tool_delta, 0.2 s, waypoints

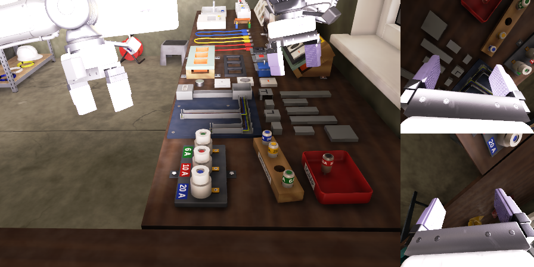R -192 266 533, 18 95 -27, 84 -29 -46, 94. L 210 266 700, 14 95 -29, -90 0 -44, 94. Base. Camera 454, -2 53 84, 100 4 0

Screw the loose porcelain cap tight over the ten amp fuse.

done
